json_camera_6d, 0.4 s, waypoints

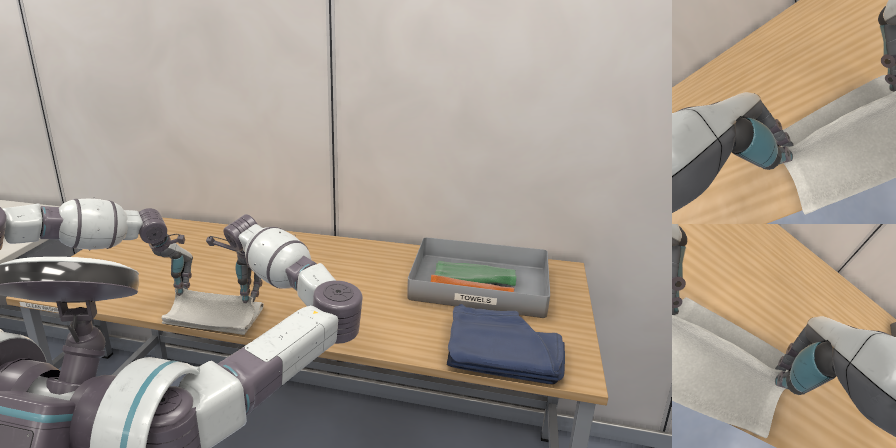R -277 223 1830, -8 98 17, 25 -14 96, 0, tips 22 46 154, 29 64 155, 6 63 154. L -497 207 1884, 2 99 16, -25 16 -95, 0, tips 22 -47 154, 31 -63 155, 6 -61 154. Base. Camera 1799, -2 -92 -40
{"right": {"position": [-0.277, 0.223, 1.830], "rotation": [-0.966, -0.113, 0.231, 0.246, -0.143, 0.959], "gripper": 0.000, "thumb": [0.022, 0.046, 0.154], "index": [0.029, 0.064, 0.155], "middle": [0.006, 0.063, 0.154]}, "left": {"position": [-0.497, 0.207, 1.884], "rotation": [0.967, 0.020, -0.255, -0.255, 0.155, -0.954], "gripper": 0.000, "thumb": [0.022, -0.047, 0.154], "index": [0.031, -0.063, 0.155], "middle": [0.006, -0.061, 0.154]}, "base": [0.000, 0.000, 0.000]}

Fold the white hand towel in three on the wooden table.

{"right": {"position": [-0.273, 0.228, 1.849], "rotation": [-0.966, -0.115, 0.231, 0.243, -0.098, 0.965], "gripper": 0.001, "thumb": [0.024, 0.068, 0.146], "index": [0.029, 0.049, 0.150], "middle": [0.007, 0.057, 0.152]}, "left": {"position": [-0.495, 0.212, 1.900], "rotation": [0.967, 0.019, -0.252, -0.253, 0.106, -0.962], "gripper": 0.000, "thumb": [0.024, -0.068, 0.147], "index": [0.029, -0.048, 0.150], "middle": [0.007, -0.056, 0.152]}, "base": [0.000, 0.000, 0.000]}
